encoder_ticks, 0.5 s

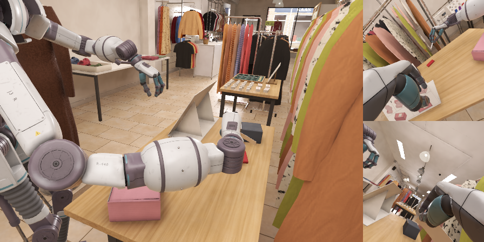R joints 34 36 -11 69 130 -56 -91, 784 -322 212, 50 66 -56, 35 44 83, 0, tips 21 50 152, 30 66 154, 6 67 154. L joints 64 57 -69 127 42 -56 31, 582 113 256, 17 -1 -99, -75 65 -13, 22, tips 22 -37 153, 30 -80 155, 5 -79 155. Torso joints 554. Base. Camera 304 -1015 581, 34 86 -38, 93 -35 4
2440,2453,1919,2835,3526,1415,1016,0,21,50,152,30,66,154,6,67,154,2780,2695,1266,3491,2529,1410,2399,22,22,-37,153,30,-80,155,5,-79,155,554,0,0,2048

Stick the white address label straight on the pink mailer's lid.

2442,2452,1917,2833,3525,1415,1016,0,22,51,152,30,65,154,6,68,154,2779,2696,1266,3488,2531,1413,2397,23,21,-36,153,30,-80,154,5,-80,154,554,-104,-74,2013
